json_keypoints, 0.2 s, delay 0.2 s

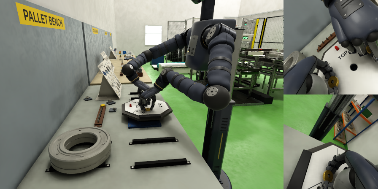R 409 11 79, 0 0 -100, -97 26 0, 23, tips 15 27 124, 24 65 125, 6 64 125, -10 40 63, -21 40 56. L 404 150 80, 0 0 -100, -100 6 0, 23, tips 15 -26 124, 23 -65 125, 7 -65 125, -10 -40 62, -21 -39 56. Base. Camera 496 1029 463, -6 -94 -32, -100 7 0
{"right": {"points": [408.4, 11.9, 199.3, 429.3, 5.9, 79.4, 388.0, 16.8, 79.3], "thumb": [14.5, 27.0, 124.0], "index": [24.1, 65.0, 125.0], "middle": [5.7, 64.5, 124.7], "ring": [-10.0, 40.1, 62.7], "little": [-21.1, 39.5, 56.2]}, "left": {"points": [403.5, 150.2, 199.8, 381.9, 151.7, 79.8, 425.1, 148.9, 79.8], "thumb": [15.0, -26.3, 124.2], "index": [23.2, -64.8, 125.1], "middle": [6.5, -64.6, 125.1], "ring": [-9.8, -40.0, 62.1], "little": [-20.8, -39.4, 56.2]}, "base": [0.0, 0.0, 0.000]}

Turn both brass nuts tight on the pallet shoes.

{"right": {"points": [408.2, 11.6, 199.4, 416.0, -0.6, 79.4, 401.1, 22.8, 79.3], "thumb": [16.0, 42.6, 119.9], "index": [22.9, 59.1, 123.3], "middle": [5.5, 58.5, 122.3], "ring": [-9.9, 40.0, 58.8], "little": [-20.9, 39.7, 53.5]}, "left": {"points": [403.3, 149.6, 199.7, 394.1, 160.2, 79.7, 412.6, 139.8, 79.6], "thumb": [16.0, -42.1, 120.2], "index": [22.5, -58.5, 123.2], "middle": [5.5, -58.0, 122.5], "ring": [-9.7, -40.5, 58.0], "little": [-20.9, -39.8, 53.5]}, "base": [0.1, 0.0, 0.000]}
